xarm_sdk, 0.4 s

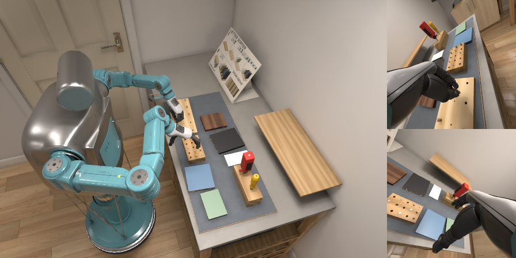R 462 1 257, 0 0 -100, 100 0 0, 96, tips 15 -12 123, 21 106 124, 4 106 125. L 400 290 90, 0 0 -100, -79 61 0, 0, tips 15 -39 124, 24 -56 126, 7 -51 125. Base. Camera 529 -694 1219, -2 63 -78, 100 4 0
right.set_servo_cartesian([461.9, 1.4, 256.7, -180.0, 0.0, 90.0])
right.set_gripper_position(850)
right.move_thumb(15.0, -12.0, 123.1)
right.move_index(21.2, 105.6, 124.3)
right.move_middle(4.0, 106.3, 125.3)
left.set_servo_cartesian([400.2, 289.5, 89.8, 180.0, 0.0, -127.8])
left.set_gripper_position(0)
left.move_thumb(14.8, -39.5, 124.3)
left.move_index(23.5, -55.9, 125.5)
left.move_middle(6.8, -51.4, 125.1)
base.move(0.0, 0.0, 0.0)

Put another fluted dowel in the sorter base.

right.set_servo_cartesian([462.1, 1.0, 256.6, -180.0, 0.0, 90.0])
left.set_servo_cartesian([392.7, 308.9, 64.6, 179.9, -0.1, -127.8])
left.move_thumb(15.0, -41.5, 123.6)
left.move_index(23.4, -53.8, 124.5)
left.move_middle(6.7, -50.5, 124.6)
